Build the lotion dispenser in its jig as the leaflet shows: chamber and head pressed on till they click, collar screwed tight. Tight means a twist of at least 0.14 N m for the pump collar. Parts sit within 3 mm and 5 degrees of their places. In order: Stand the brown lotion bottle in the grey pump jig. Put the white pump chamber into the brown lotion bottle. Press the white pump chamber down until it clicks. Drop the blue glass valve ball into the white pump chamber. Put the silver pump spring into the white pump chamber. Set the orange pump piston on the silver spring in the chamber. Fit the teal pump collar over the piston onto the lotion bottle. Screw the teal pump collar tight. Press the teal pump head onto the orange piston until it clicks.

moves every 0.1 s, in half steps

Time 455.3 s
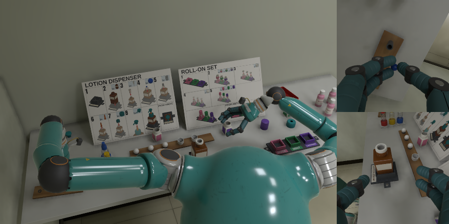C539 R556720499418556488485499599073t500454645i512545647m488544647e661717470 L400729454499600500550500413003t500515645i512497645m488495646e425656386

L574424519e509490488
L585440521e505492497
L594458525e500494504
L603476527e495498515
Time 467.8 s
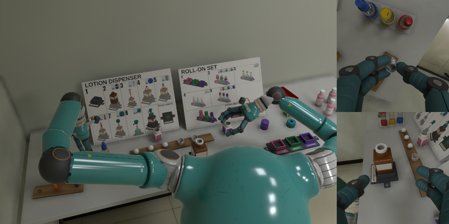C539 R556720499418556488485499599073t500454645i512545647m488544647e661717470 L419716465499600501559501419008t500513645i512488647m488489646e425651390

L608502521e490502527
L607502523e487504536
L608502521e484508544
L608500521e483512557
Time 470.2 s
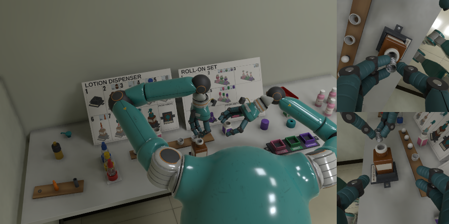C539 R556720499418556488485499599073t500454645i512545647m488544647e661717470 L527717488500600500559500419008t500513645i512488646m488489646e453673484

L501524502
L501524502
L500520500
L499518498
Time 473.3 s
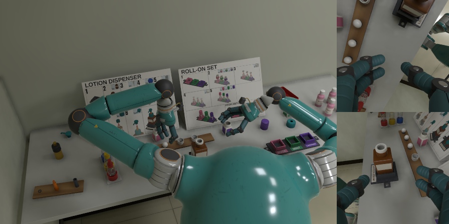C539 R556720499418556488485499599073t500454645i512545647m488544647e661717470 L494716480501600500559500419024t500521646i512480647m488480647e423668449

L399508479
L399508479501500502500
L396508478
L396506478e509458378
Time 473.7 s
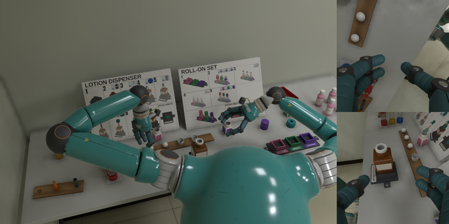C539 R556720499418556488485499599073t500454645i512545647m488544647e661717470 L469718474500600500559500419024t500521646i512480647m488480647e418657419

L396506478
L397508480501502502500
L396508478
L396508478501500502500
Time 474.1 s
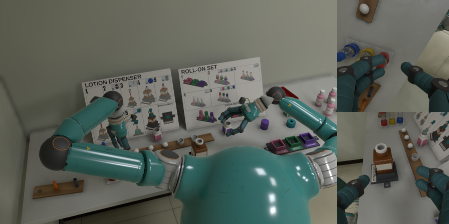C539 R556720499418556488485499599073t500454645i512545647m488544647e661717470 L447720469501600500558499419024t500521646i512480647m488480647e423651399

L396508478
L398508477501500502500e512498462
L399506479e509502472
L399508479e506502483
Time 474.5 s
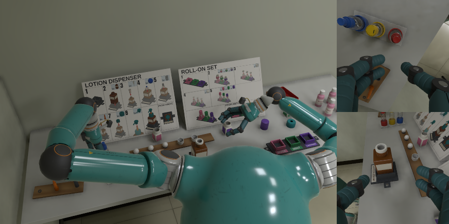C539 R556720499418556488485499599073t500454645i512545647m488544647e661717470 L424722464501600500559500419024t500521646i512480647m488480647e426650390

L396510478499500503500e503502489
L396510478e500504496
L399514479e495508503
L402524480501500502500
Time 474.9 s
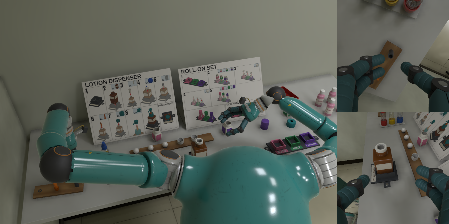C539 R556720499418556488485499599073t500454645i512545647m488544647e661717470 L402724459501600500559499419024t500521646i512480647m488480647e426651389

L406538479
L414548481
L435550488
L458544492
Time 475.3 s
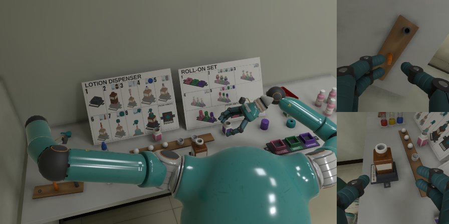C539 R556720499418556488485499599073t500454645i512545647m488544647e661717470 L384734455501600500559499419025t500521646i512480647m488480647e422654394

L479526496
L493508497499500503500
L500500500
hold
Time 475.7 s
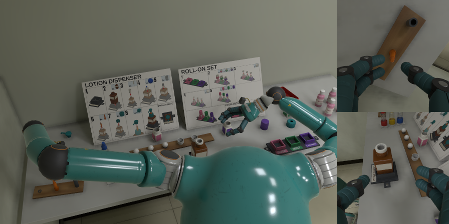C539 R556720499418556488485499599073t500454645i512545647m488544647e661717470 L381737454500600500559500419025t500521646i512480647m488480647e422655396

hold
hold
L502526499502500499500
L502550499
L501554502
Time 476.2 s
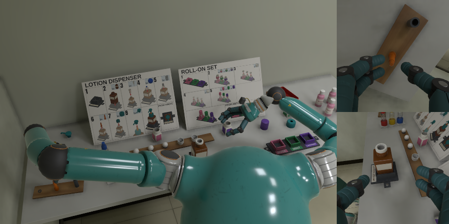C539 R556720499418556488485499599073t500454645i512545647m488544647e661717470 L382743454500600500558500419025t500521646i512480647m488480647e421655397

L498544501
L500534500
L500526500
L500514500
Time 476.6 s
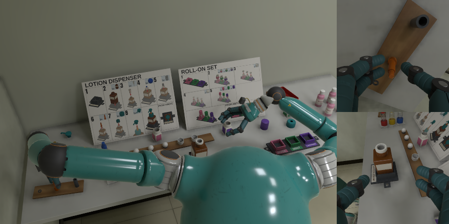C539 R556720499418556488485499599073t500454645i512545647m488544647e661717470 L382751454500600500558500419025t500521646i512480647m488480647e420657400

hold
hold
L500500500t500495500i500505500m500506500
L498502501t500494500
Li500505500m500506500
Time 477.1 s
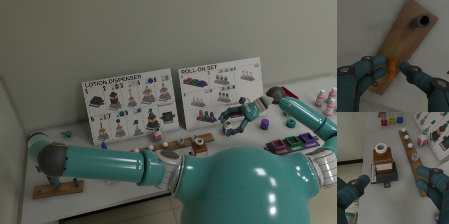C539 R556720499418556488485499599073t500454645i512545647m488544647e661717470 L381751454500600500558500419018t500518646i512483647m488483647e420657400

Lt500494500i500505500m500507500
Lt500494500i500505500m500506500
Lt500494500i500505500m500507500
Lt500499500i500506500m500502499
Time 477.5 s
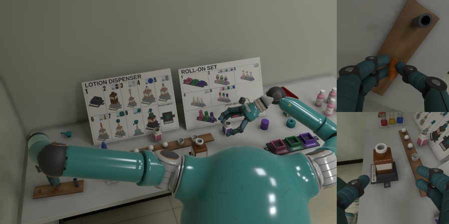C539 R556720499418556488485499599073t500454645i512545647m488544647e661717470 L381751455500600500558500419007t500512646i512488647m488489648e420657400

Li500506500
Li500506500
Lt500496498i500501499m500504498
Lt500493497i500502498m500506498
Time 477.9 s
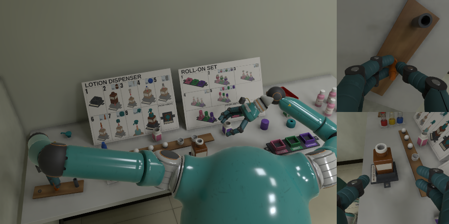C539 R556720499418556488485499599073t500454645i512545647m488544647e661717470 L381751455500600500558500419004t500513646i512494647m488489647e420657400

Lt500492497m500507498
hold
Lt500495498
Lm500508497
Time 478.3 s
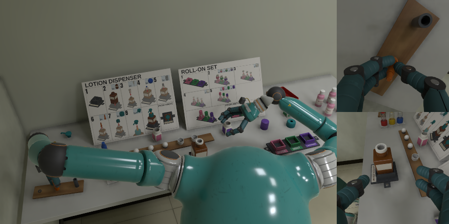C539 R556720499418556488485499599073t500454645i512545647m488544647e661717470 L381751455500600500558500419001t500510645i512495645m488488648e420657400

Lt500496499
hold
L500494500
L504468500
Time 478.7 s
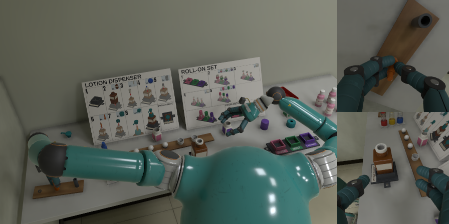C539 R556720499418556488485499599073t500454645i512545647m488544647e661717470 L381751455500600500558500419001t500510645i512495645m488488648e420657400

L514440501
L534422506e515484463
L553414510e517484462
L562410514e519482465
